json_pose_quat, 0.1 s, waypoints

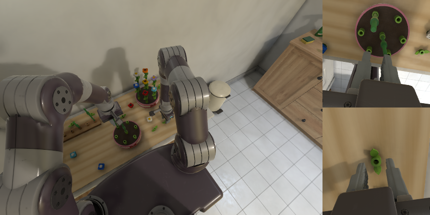R 347 -278 53, 0 0 -100, -100 -2 0, 32. L 394 -6 224, 1 0 -100, 0 -100 0, 20. Base. Camera 1 -37 881, 45 -27 -85, -51 -86 0
{"right": {"position": [0.347, -0.278, 0.053], "rotation": [0.001, 0.713, -0.701, 0.000], "gripper": 0.032}, "left": {"position": [0.394, -0.006, 0.224], "rotation": [0.000, 1.000, -0.001, 0.004], "gripper": 0.020}, "base": [0.000, 0.000, 0.000]}

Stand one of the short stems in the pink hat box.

{"right": {"position": [0.348, -0.277, 0.053], "rotation": [0.001, 0.718, -0.697, 0.000]}, "left": {"position": [0.401, 0.034, 0.233], "rotation": [0.000, 1.000, 0.000, -0.001]}, "base": [0.000, -0.001, 0.000]}
